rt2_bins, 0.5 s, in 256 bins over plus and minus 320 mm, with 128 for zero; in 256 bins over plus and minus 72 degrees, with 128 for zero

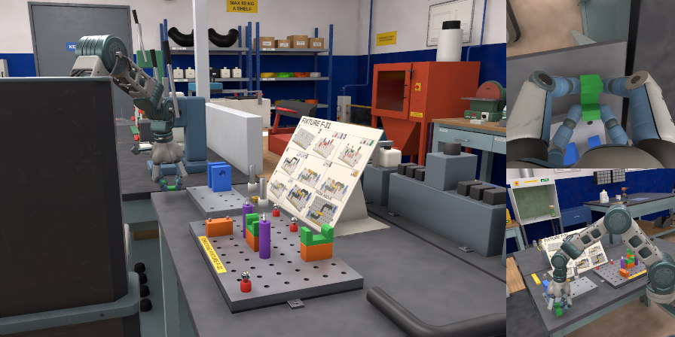R 605 -232 47, 20 -10 -97, 64 -74 21, 40, tips 0 -30 156, 29 0 156, 0 29 156, -30 0 156. Base. Camera -790 -143 401, 94 -25 -22, -26 -96 -1

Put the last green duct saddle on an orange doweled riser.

0 73 118 137 128 128 132 215 128 128 128 128 128 128 128 128 128 128 128 128 128 128 128
